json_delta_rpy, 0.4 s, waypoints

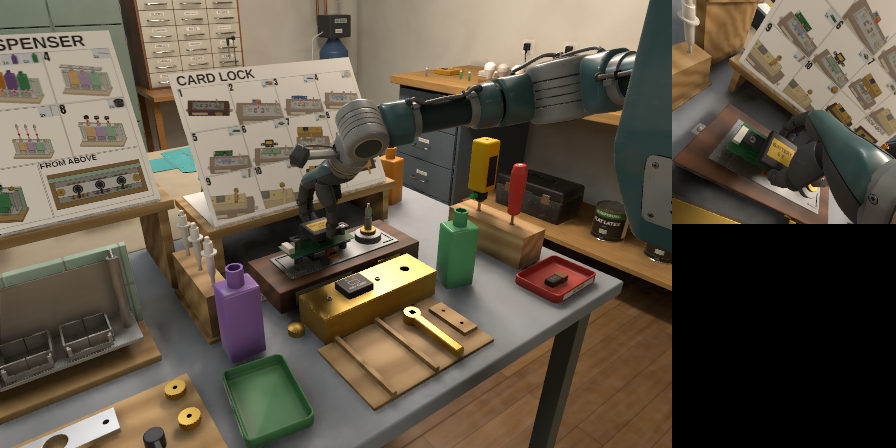R 606 116 912, 0 0 -100, 100 8 0, 53, tips 15 13 125, 24 81 125, 6 81 125, -10 43 56, -22 42 51. Camera -84 472 1288, 78 -44 -44, -50 -87 -1

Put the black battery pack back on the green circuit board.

{"arm": {"position": {"x": -0.2, "y": 0.1, "z": -4.0}, "grip": 0.41, "thumb": {"thumb_x": 0.4, "thumb_y": 15.1, "thumb_z": -1.5}, "index": {"index_x": -1.0, "index_y": -6.6, "index_z": -0.7}, "middle": {"middle_x": 0.3, "middle_y": -7.5, "middle_z": -2.1}, "ring": {"ring_x": -0.1, "ring_y": 0.3, "ring_z": -0.1}, "little": {"little_x": 0.8, "little_y": -0.8, "little_z": 0.4}}}
